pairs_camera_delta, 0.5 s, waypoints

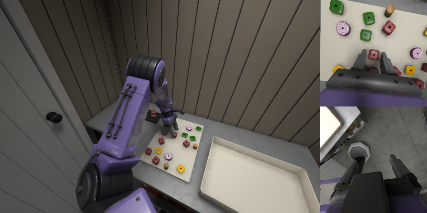R 497 349 -30, 0 81 59, 58 48 -66, 94. L 88 151 749, 33 85 41, -47 52 -71, 42. Base. Head 55 36. Camera 620, 0 -81 -59

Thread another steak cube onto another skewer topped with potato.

R: position x=+0 y=+0 z=+0 | L: position x=-1 y=+18 z=+13 rotation rx=+0.0 ry=-1.2 rz=-0.9 grip=-8 | base forward=+0 left=+0 turn_left=+0.0 | head pan=-0.1 tilt=+0.0
